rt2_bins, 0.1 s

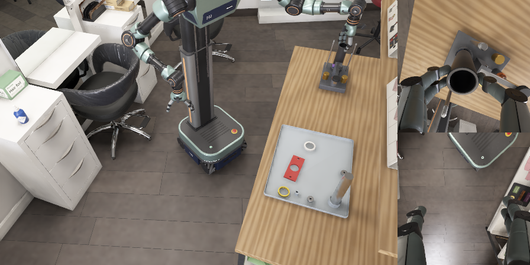R 160 -337 817, 0 0 -100, 64 77 0, 126, tips 0 -75 146, 12 74 147, -12 74 147. L 564 544 1041, -1 2 -100, 81 -58 -2, 42, tips 0 29 145, 12 -29 146, -12 -31 147. Base. Camera 1285 -976 2129, -54 36 -77, 61 79 -6

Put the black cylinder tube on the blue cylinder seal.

0 128 128 128 128 128 128 0 128 128 128 128 128 128 128 128 128 128 128 126 128 128 128 200 128 128 128 128 128 128 128 128 128 128 128 128
